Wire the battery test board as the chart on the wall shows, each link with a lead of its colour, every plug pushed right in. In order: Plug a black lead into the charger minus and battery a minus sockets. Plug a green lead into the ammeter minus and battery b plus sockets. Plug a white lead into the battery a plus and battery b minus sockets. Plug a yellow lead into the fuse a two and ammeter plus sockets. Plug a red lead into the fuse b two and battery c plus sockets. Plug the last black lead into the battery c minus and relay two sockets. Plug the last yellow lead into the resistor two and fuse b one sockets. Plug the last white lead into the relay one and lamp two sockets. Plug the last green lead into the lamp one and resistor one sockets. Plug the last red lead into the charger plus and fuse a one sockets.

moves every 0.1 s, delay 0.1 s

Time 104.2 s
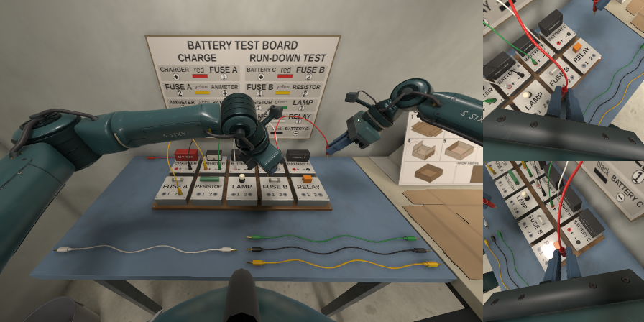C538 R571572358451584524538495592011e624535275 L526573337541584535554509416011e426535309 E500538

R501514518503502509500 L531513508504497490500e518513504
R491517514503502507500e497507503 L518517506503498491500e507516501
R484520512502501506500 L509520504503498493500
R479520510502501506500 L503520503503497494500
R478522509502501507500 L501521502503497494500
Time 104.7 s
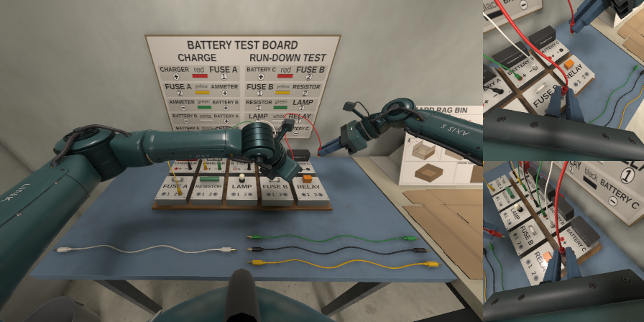C538 R568580366440574529541497591011e623540278 L538581340552574543560505420011e434543311 E500538

R478522509502501507500 L500522501502498494500
R479520509502501506500 L500521501502498494500
R481519508501501505500 L500519501502498495500
R484516506501501504500 L501516501502499495500
R489511504501501503500 L500512501501499497500
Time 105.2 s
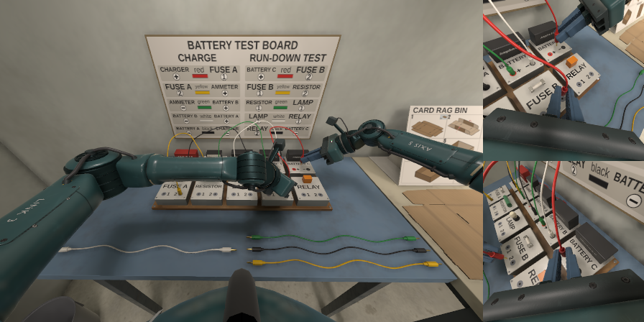C538 R557591371433567532542500591011e619547283 L538592341557567548563501423011e432554310 E500538

R492507503501501502500 L500508500501499498500
R496503502
hold
hold
hold
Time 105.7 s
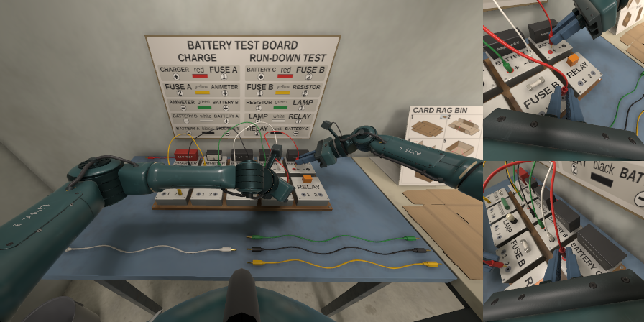C538 R555593372431565533543500590011e618549284 L539595341559565549564500423011e431558309 E500538

hold
hold
hold
hold
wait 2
R499502500501500501500 L500501499
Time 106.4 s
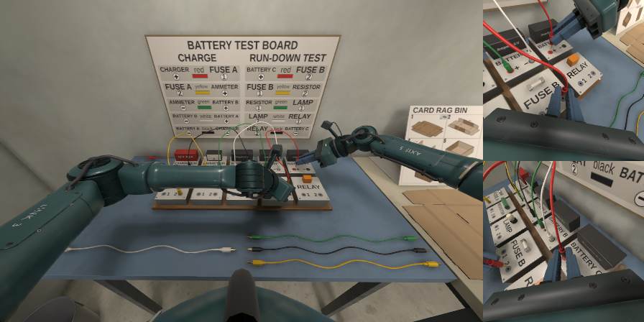C538 R555593372431565533543500590011e618549284 L539594341558565549564501423011e431558309 E500538

R498503499501500502500 L501501498
R498504499501500502500 L501502497
R498503499 L501502497499500500500
R499505500 L501504498
R500507500 L501506499
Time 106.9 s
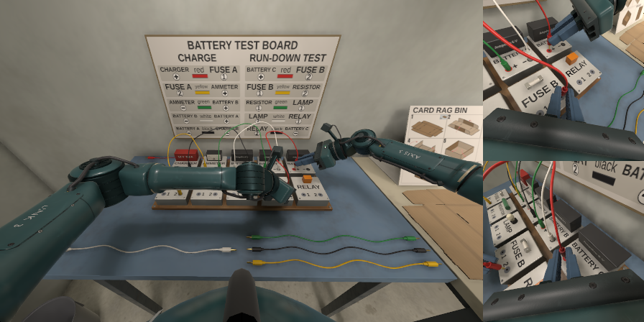C538 R554595371430562534543499590011e618551283 L539595340558565549564500423011e431558308 E500538

R500511500 L500510500
R500513500 L500513500e500504499
R500515499 L500514500
R500518499 L500516500
R500519499 L500516500
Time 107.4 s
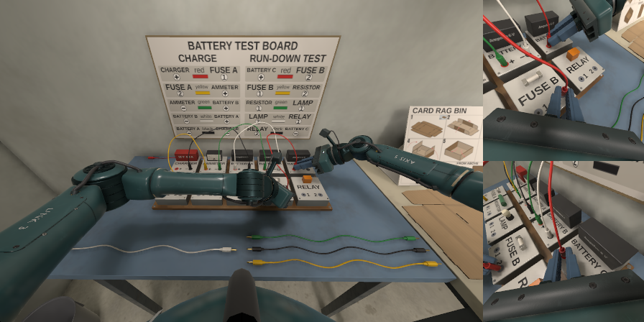C538 R554599372429562535544499590011e618553284 L539600340559564549564500423011e431561308 E500538

R500523499 L499519500
R500522499 L500516500
R500518499 L500515500
R500511499 L500509500
R500503499 L500503500
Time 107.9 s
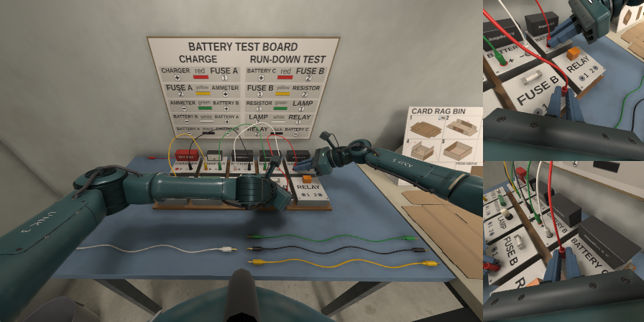C538 R554601373429560536544498590011e618555284 L539601341560562550564501423011e431563308 E500538

R500502499 L500501500
hold
hold
R500502499500500499513 L500501500500500500514
R500501499
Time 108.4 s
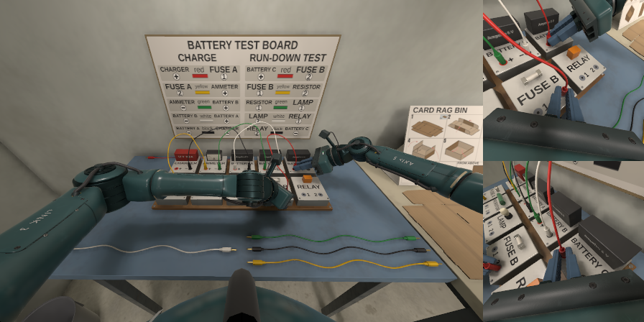C538 R554600372430562535544499590011e617554283 L539601340559565549564500423011e431561308 E500538

hold
hold
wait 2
R501499500 L499499499
R503497499 L498497498
R506494498 L495494497
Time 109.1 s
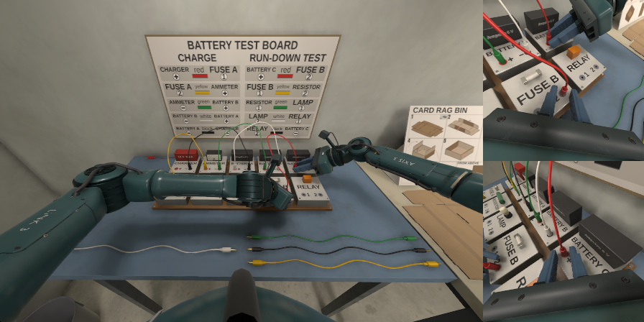C538 R554601371430562535544499590024e617554283 L539601340559565549564500423025e431562308 E500538

R509490496 L493490495
R514485492499499498500 L489485494499501503500
R520481488498498495500 L485481493498502506500e491474504
R526478484497498490500 L481478495497504509500e490467504
R530476480497497486500 L479477497495505513500
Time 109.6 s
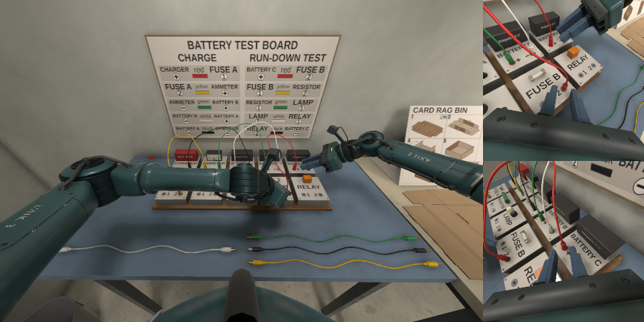C538 R560594368432565533543498590024e621550280 L534595337557568547563502422025e427556308 E500538

R533476475496496484500 L478477496494506515500
R535480472495496483500 L479480494494507517500
R537485470495496481500 L480485491494507518500
R537491467495495481500 L483491487493507518500
R536496464495495481500 L485497484493506518500
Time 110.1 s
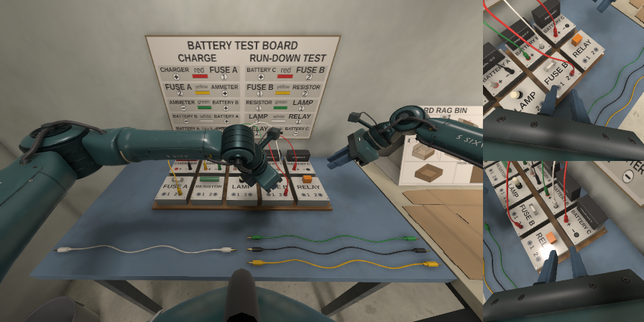C538 R577584355452584525536493593024e627540271 L523584334540585535552510415025e425538309 E500538

R535500463495496481500 L487500483494506518500
R534502463495496481500 L488502482494507517500
R534503464495496482500 L489503481493507517500
R532504465495496482500 L490505481493506518500
R530507466494496481500 L491507482494506518500
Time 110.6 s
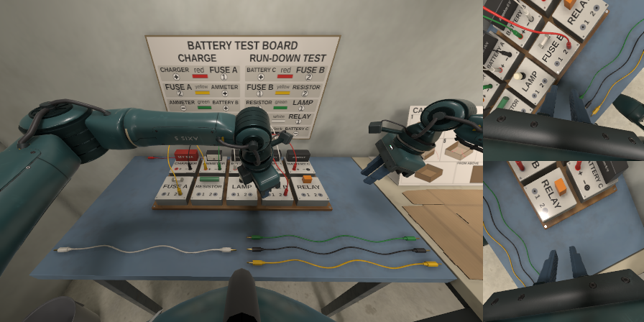C538 R596583336482597515526490596024e633538258 L516584325514597520538514408025e432531310 E500538

R528511468494495481500 L492511483494507518500
R526515471495495481500 L493515484494507518500
R524518473495496481500 L495517484494507517500
R523519473495496481500 L495519484494507518500
R521519474495496481500 L496519484494506518500
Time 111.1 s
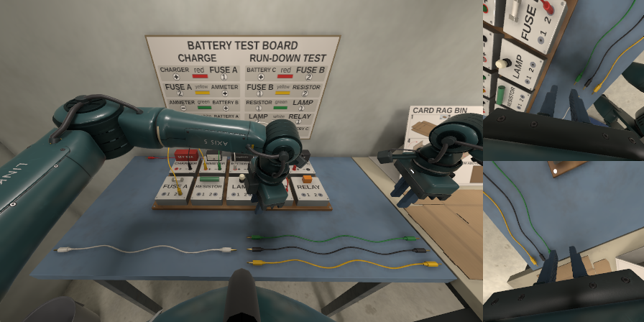C538 R611590320516599507515491598024e635539249 L512590316484598510521513403025e445529311 E500538

R520519474495496481500 L498519483493506518500
R518519475495496481500 L500519482493507517500e537499494
R516519476495496482500 L501519482494507517500e539500492
R514517478496496483500 L502517483495506516500e537506491
R511515481496497484500 L503516484495506515500e532513491
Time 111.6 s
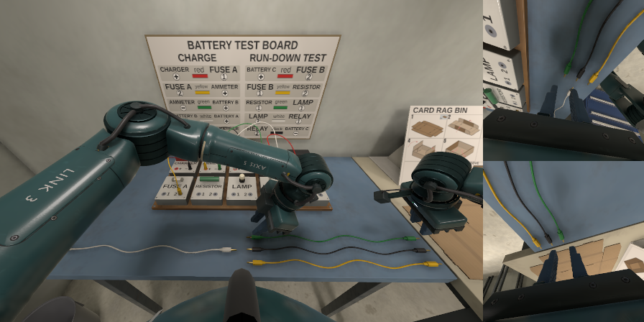C538 R621600306548588501506496600024e636541245 L511600307454589503506506400025e463531309 E500538

R508512485497497487500 L503512487496505512500e526514492
R505508490498498492500 L503508492497503507500
R503505494499499496500 L501505496498501504500
R501502498499500498500 L500502498
hold
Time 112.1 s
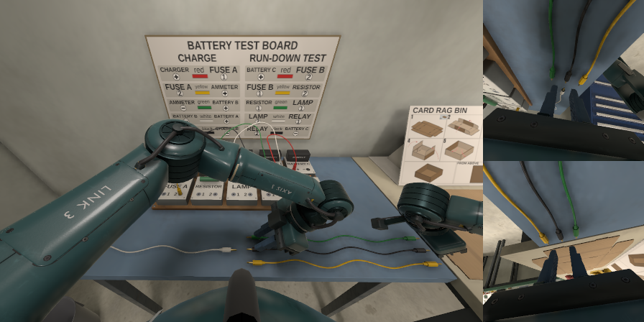C538 R625605299564577500501500600024e636542245 L512606301438579500499500400025e475537305 E500538

R500500500
hold
R500502500 L500501500
R498505500 L500504500
R496508500 L500509499
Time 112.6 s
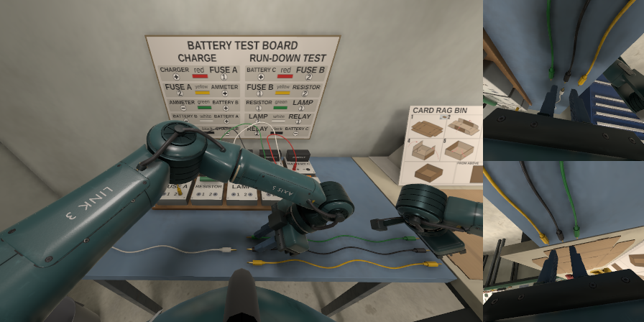C538 R624606299564577499501500600024e636543246 L512606301438579500499500400025e475538305 E500538

R495512500 L500513498
R495514499 L500514498
R497514499 L500514499
R498511500 L500512499
R499508500 L500508500
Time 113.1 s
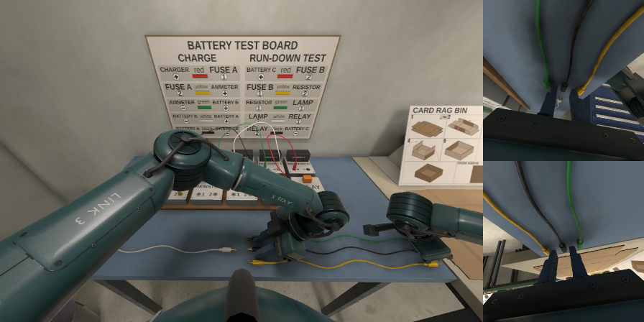C538 R623612299564577499501500600024e635544248 L512613300438579500499500400025e476541305 E500538

R500505500 L500504500
L500502500
hold
R500500500500499500476 L500501500500500500476
hold
R500500500500500500500
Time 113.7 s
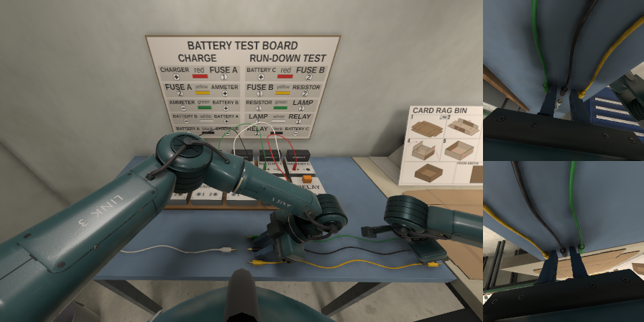C538 R622614299564577500501500600021e635544249 L512614300438579501499500400022e477542305 E500538

hold
hold
hold
R500497500 L500497499500500499500
R500492501501500501500 L500493500
R500484503502501503500 L501485503501499497500
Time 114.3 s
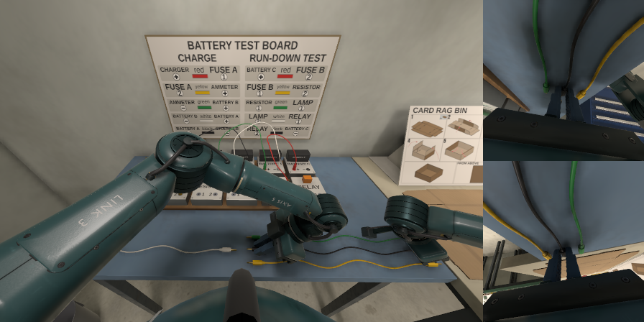C538 R622613299564577500501500600011e635544248 L512613300439579501499500400010e476541305 E500538

R500477506502503506500 L502477506503497494500
R500471511503504510500 L505470509504496490500
R499467514505505513500 L507467511505495487500
R498464516506506515500 L509465512506494485500
R496463518506506516500 L511463513506493484500
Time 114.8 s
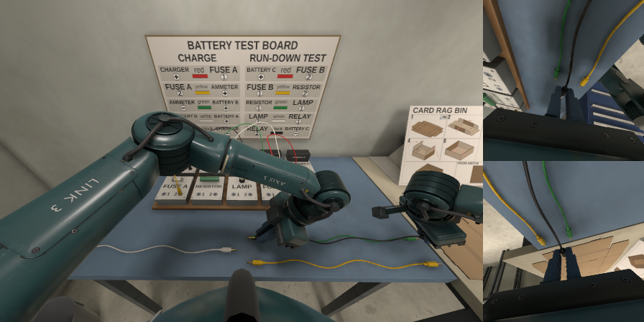C538 R622601303553585501506495600011e636541243 L514601303450586502505505400010e469533307 E500538

R494463519506506517500 L513463514506493484500
R492464520506506517500 L514464514506493484500
R491464521507506516500 L516465513507493484500
R489466523507506516500 L518466513507493484500
R488470526506506516500 L521470517507493483500
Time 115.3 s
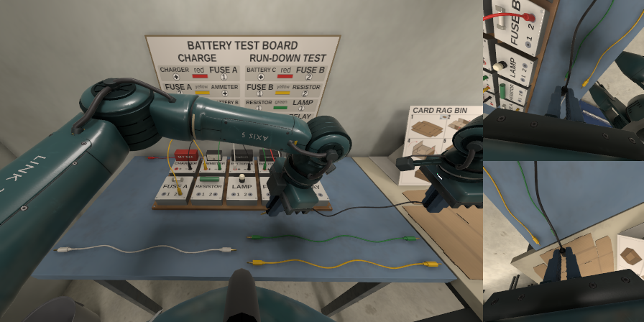C538 R619582313526596507520488597011e636539243 L521582310476597509520513403010e459522308 E500538

R488475531506506516500e497491517 L523476521507493483500e493495500
R488482537507506516500 L526482526506493484500e496496499
R488487541507506516500 L528487528506494484500
R486493543506506517500 L530492530507494484500
R485496546506507517500 L532496532507493483500
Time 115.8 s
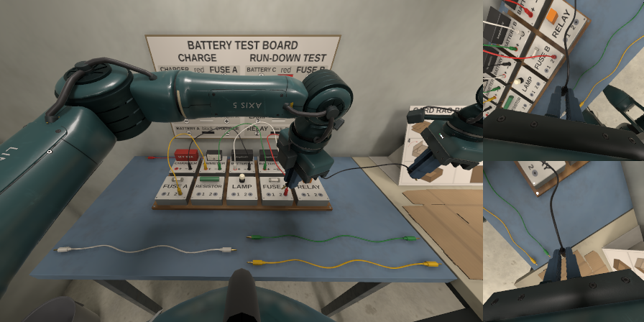C538 R613569330498599516534485593011e634535253 L534570322504598519536516408010e456518308 E500538

R483501547507507516500 L534501532507493483500
R482506546507506516500 L535505531507493483500
R480510545507506516500 L535510529507494483500
R477514543507506516500 L534514525507494483500
R472517535507506515500e493507515 L529518518507494484500
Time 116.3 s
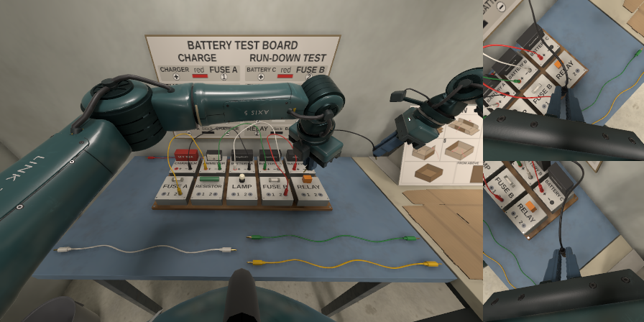C538 R603570354471591528548489587011e629536267 L552571338530590532552513415010e460524308 E500538

R468521527507506515500e496510510 L525521510507494485500
R466523518506505513500e499511504 L518523502506494487500
R465525511505504512500 L513524497505495488500
R466523507504504510500 L510523494504496489500
R469521506503504509500 L509521494503497490500
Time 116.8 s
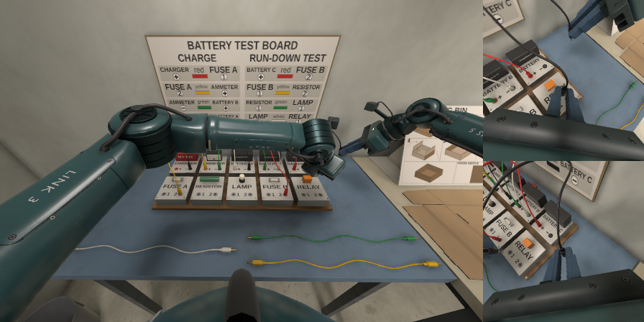C538 R587581368452578541559493581011e627541272 L563581343547576546563508423010e462533309 E500538

R471518505503503508500 L508519494503497492500
R474517505503502508500 L508517495503497492500
R477515504503502507500 L507515495503497493500
R481513503503502506500 L506512496502498494500
R486509502502502504500 L504509497502498496500
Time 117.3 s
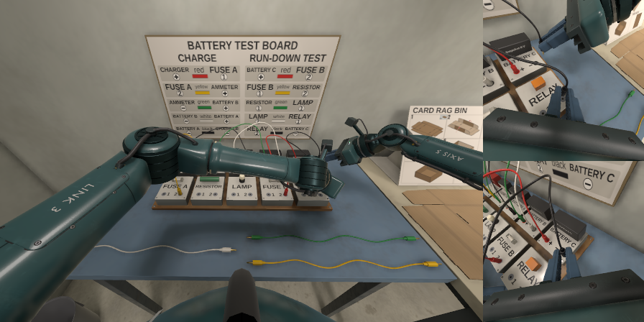C538 R572590370444568547564499577011e625547274 L567591340555565553568502427010e463542309 E500538

R491506502501501503500 L502506498
L501503499501499499500
hold
hold
hold
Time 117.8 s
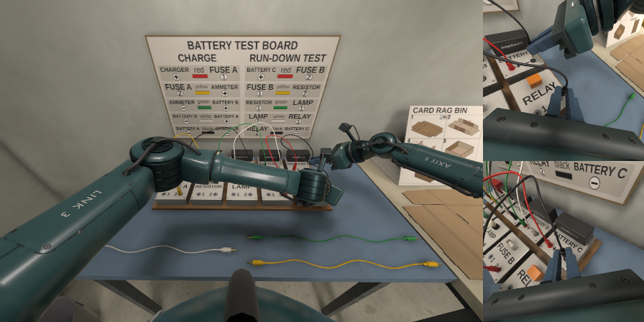C538 R568593371441564550565500576010e625549274 L569594339556561555570500429010e463546309 E500538

R500502500 L500502500499500500500
R499505500 L499505500
R499507500 L499507500
R500508500 L499508500500500499500e499502500
R500510500 L500510500
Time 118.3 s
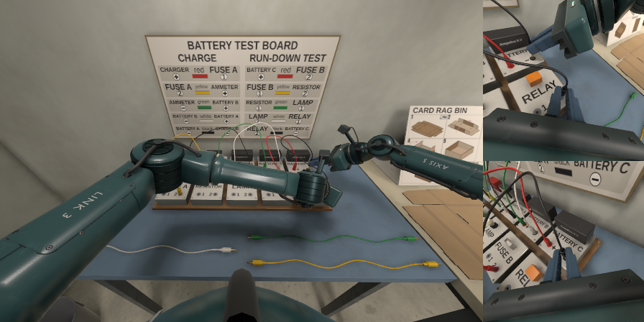C538 R568595371442564550565500576010e625549274 L568596339556562555570500429010e463547309 E500538

R500513500 L500513500
R500515500 L500514500
R500518499 L500514499
R500519499 L500515499
R501523499 L500518499
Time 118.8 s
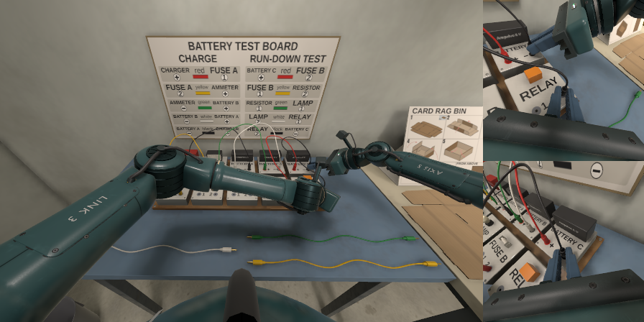C538 R568599372441562551565499576010e624552275 L569600340558559556570500429010e464551309 E500538

R501523499
R501517499
R501510499 L500507499
R501502499 L500502500
R501501499 L500500499
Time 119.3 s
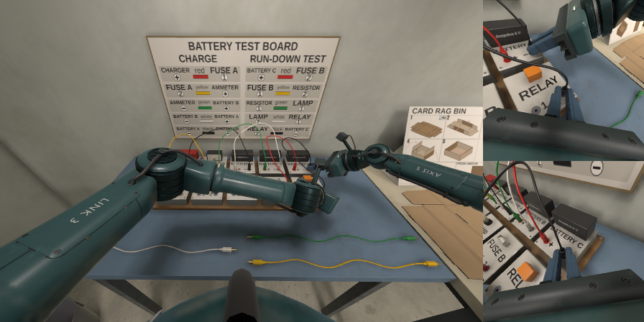C538 R568600372441562551565500576010e624553275 L569601340558559556570499429010e463552309 E500538

hold
L500500499
hold
R500500499500500500514 L500500499499500501514
hold
hold
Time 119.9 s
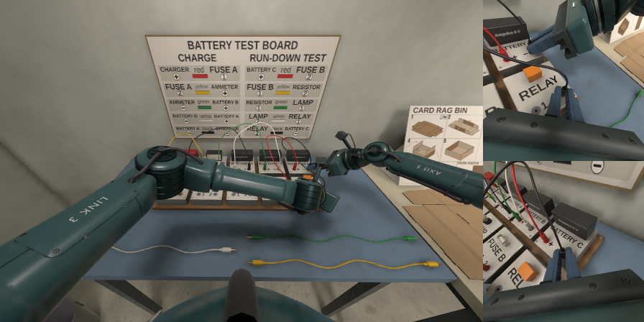C538 R568600371441564550565500576012e624552275 L569601339557561555570499429015e464551309 E500538

hold
hold
hold
R500499500 L500499500
R501498499 L499498499
R503496498 L497496498
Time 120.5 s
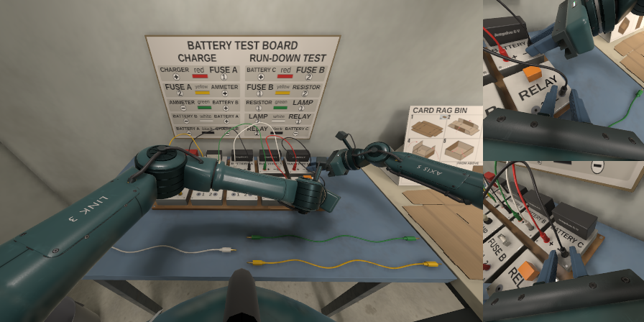C538 R568600371441564550565500576024e624552275 L569601339557562555570499429024e464551309 E500538

R506493496499500499500 L494493495
R509489493 L491489493500501501500
R514484488499499497500 L486485493499502503500e489483504
R519481484498498494500 L481481493498503506500e485473505
R525478481496496490500e509484486 L475478494496504510500
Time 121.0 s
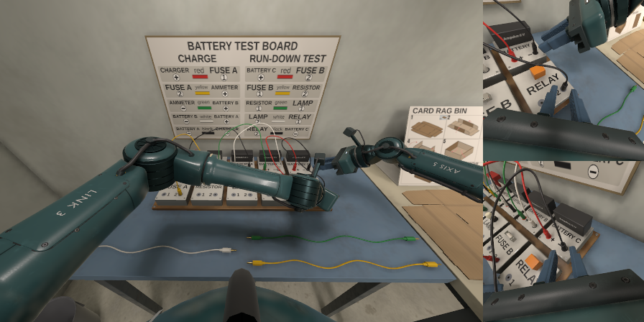C538 R572595367443566549564499577024e626550271 L564596336556564553569500427024e460547310 E500538

R528478478494495487500e508481487 L471478495495505514500
R530476476494494485500e507482487 L470477495494506515500
R530482472494494484500e508488486 L469482492493507516500
R530487469494494484500 L470487489493507517500
R529492467493494483500 L471492485493507517500
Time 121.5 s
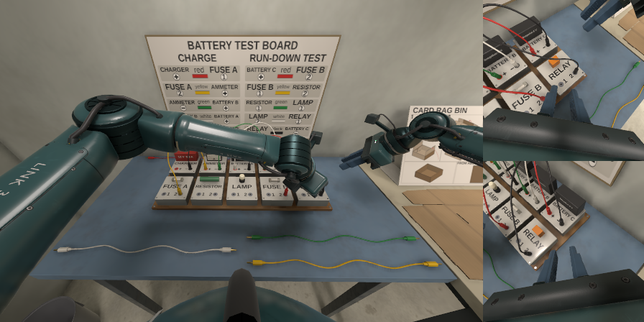C538 R588584354458583537556491583024e631541263 L548585333542581541559509420024e451529311 E500538

R527497465493494483500 L472497482493507517500
R526500464493494483500 L473500481493507517500
R525503463493493484500 L475502480493507517500
R524504464493493484500 L476503481494507517500
R522507465493494483500 L477506480494507517500
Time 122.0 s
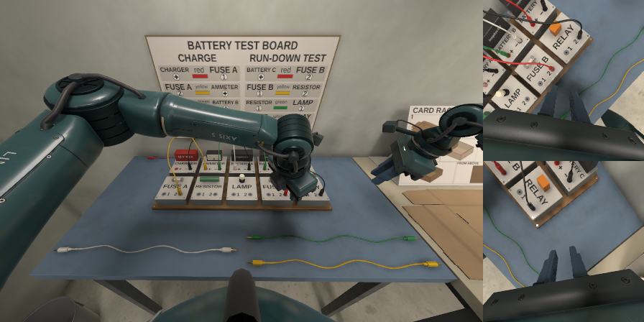C538 R602583335482596523542486589024e634539253 L534584323519595526545515412024e448521309 E500538

R521509467493494483500 L478509481493507517500
R520512469493494484500 L480512482493507516500
R518514470493494484500 L481514483493506516500
R517516470493494483500 L482515482494506517500
R516516471494494483500 L484515481494507517500
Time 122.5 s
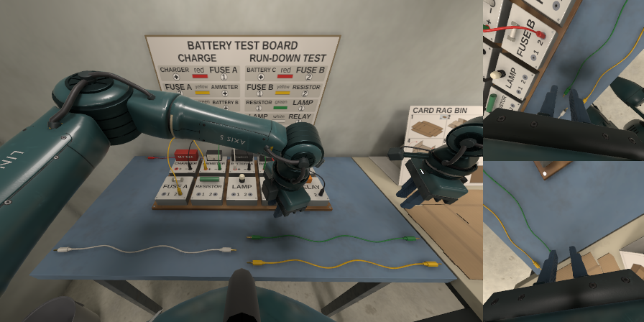C538 R612589318511599511528486595024e636539245 L523589313492599513529515405024e452521309 E500538

R514515472494494484500 L485516481493507517500
R512515473493494484500 L486515481493507516500
R511515473493494483500 L488515481494507516500
R510515473493494483500 L490515480494507517500
R508516474494494484500 L492515479493507517500
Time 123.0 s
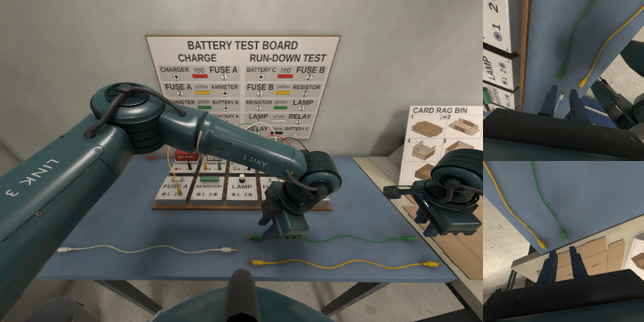C538 R619597304539592503514491599024e636541239 L515597303464593505512510401024e462524308 E500538

R507516475494494484500 L493515479493506516500
R505514477494494485500 L495514481494506515500
R503511481495495487500 L496511484495505513500
R502508487496497491500 L498508488497504509500
R501505492497498494500 L499505493498503505500
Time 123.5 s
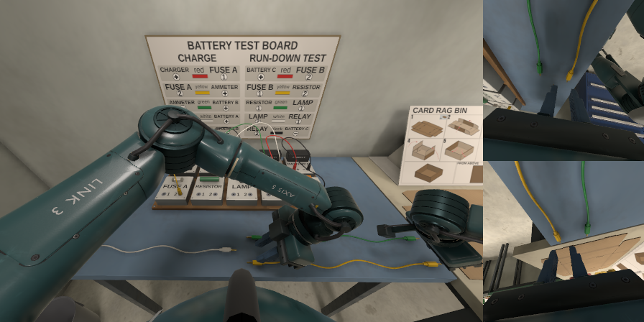C538 R622604292563578500502499600024e636542239 L512605293440580501499501400024e476532304 E500538

R500503496 L499502497499501502500
hold
hold
hold
R500503501 L501503500
R500506501 L501507499
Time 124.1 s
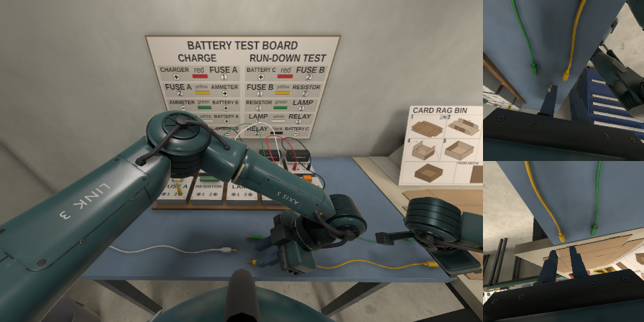C538 R622605291565576499501500600024e636542240 L512605292438579501499500400024e477533304 E500538

R500511500 L501512499500499500500
R501514500 L500515500
R501514500 L500515500
R500513500 L500514500500499500500e502513500
R500510500 L501510500e499512501
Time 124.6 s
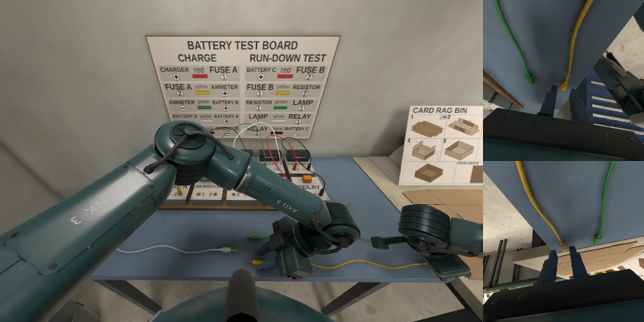C538 R623611291565576499501500600024e636543241 L512612292438579500500500400024e479536304 E500538

R500506501 L500506500
R500503500 L500503500
hold
R500500500
R500500500500500501476 L500500500500500500476
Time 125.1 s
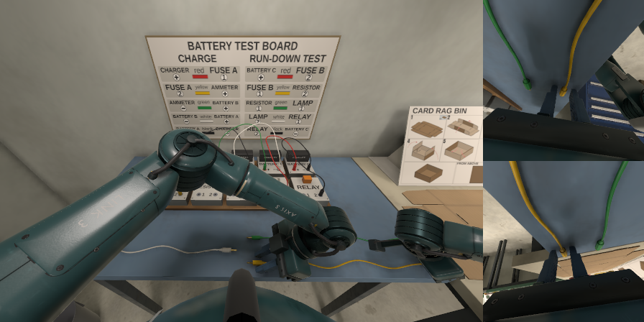C538 R622614291565576499501500600024e636544243 L512614292438579499501500400025e479540304 E500538

hold
hold
hold
hold
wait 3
R500496501 L500497500
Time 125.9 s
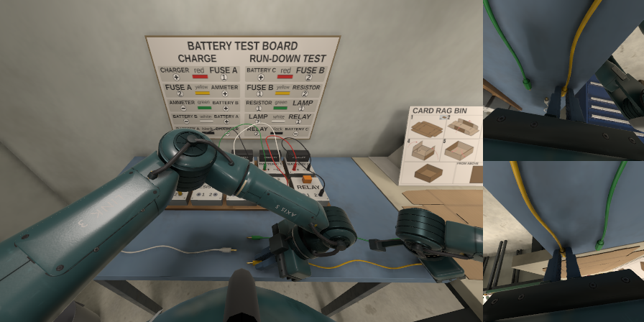C538 R622614291564577499501500600011e636544242 L512614292438579499501500400011e479540304 E500538

R499492501501500500500 L499493501501500499500
R495486502502502503500 L496486502502499497500
R491481504503504506500 L493481504502498494500
R485477508505505509500 L488477508504496491500
R480474510507507511500 L485474510505495488500
